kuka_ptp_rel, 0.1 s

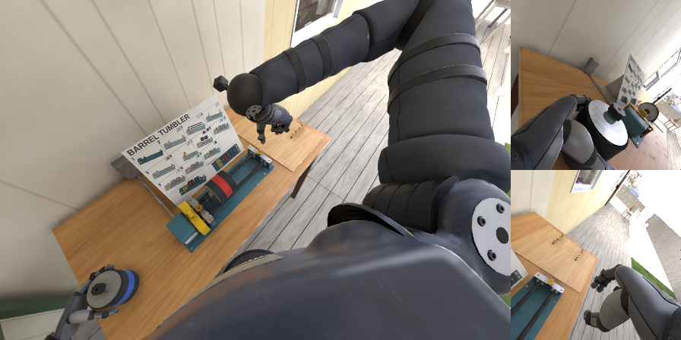R joints 113 41 -115 128 80 -104 151, 426 -226 1163, 0 0 -100, 38 -92 0, 42, tips 15 18 124, 23 75 125, 6 75 125, -10 40 66, -22 39 60. L joints -31 37 16 67 140 -74 -44, 274 397 898, 11 -96 -26, -99 -12 0, 96, tips 15 18 119, 21 -112 120, 4 -112 122, -13 -113 118, -28 -110 98. Torso joints 858. Base. Camera 112 -29 1555, 47 -22 -85, -43 -90 0

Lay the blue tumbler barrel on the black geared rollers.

R: PTP_REL {A1 0.02, A2 0.05, A3 -0.01, A4 0.05, A5 -0.01, A6 0.00, A7 0.01}
R: GRIP(41.8)
L: PTP_REL {A1 -0.05, A2 -0.03, A3 -0.01, A4 0.13, A5 -0.01, A6 0.09, A7 0.01}
